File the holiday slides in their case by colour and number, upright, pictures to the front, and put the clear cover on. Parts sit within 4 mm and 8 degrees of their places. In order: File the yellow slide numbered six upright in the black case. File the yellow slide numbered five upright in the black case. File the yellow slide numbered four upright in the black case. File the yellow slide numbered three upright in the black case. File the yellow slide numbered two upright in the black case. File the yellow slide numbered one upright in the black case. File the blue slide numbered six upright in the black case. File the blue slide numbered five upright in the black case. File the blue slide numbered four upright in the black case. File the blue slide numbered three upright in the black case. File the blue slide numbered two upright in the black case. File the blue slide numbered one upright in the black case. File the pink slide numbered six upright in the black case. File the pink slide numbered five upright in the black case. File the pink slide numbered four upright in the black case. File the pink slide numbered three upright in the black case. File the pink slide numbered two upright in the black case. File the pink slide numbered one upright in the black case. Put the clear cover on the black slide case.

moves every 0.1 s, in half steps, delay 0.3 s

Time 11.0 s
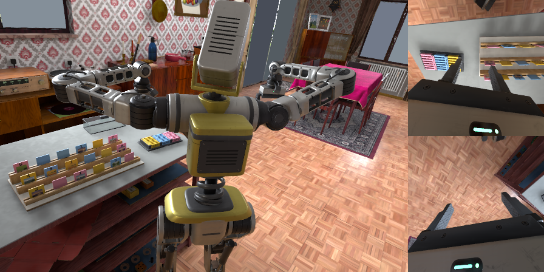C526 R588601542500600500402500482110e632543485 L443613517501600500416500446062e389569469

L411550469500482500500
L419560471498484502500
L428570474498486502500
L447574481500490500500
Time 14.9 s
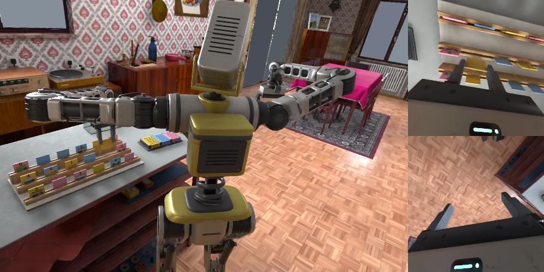C526 R588601542500600500402500482110e632543485 L406638505500600500427500432048e384575437

L513490522500538498500
L513490522500538500500
L515494522500538500500
L515494522502538498500
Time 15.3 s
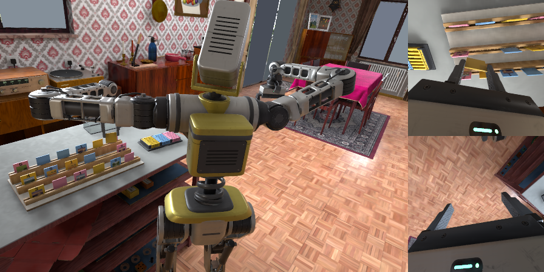C526 R588601542500600500402500482110e632543485 L409634510501600501413501451047e384575442

L515494522502538498500
L516496524500538498500
L516496524500538498500
L516498524500538498500
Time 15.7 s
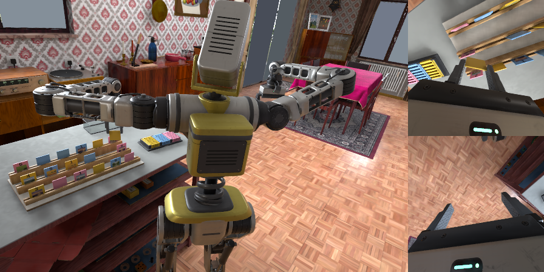C526 R588601542500600500402500482110e632543485 L413632515502600500402502482047e384574448

L513498522500538498500
L513498522500538500500
L516498524502538500500
L516498524500538498500
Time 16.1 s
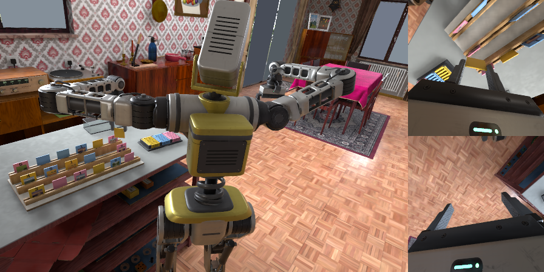C526 R588601542500600500402500482110e632543485 L416631520503600500401503510047e385574454

L515500522500538498500
L515500522500538498500
L515500522500538500500
L515500522500538500500
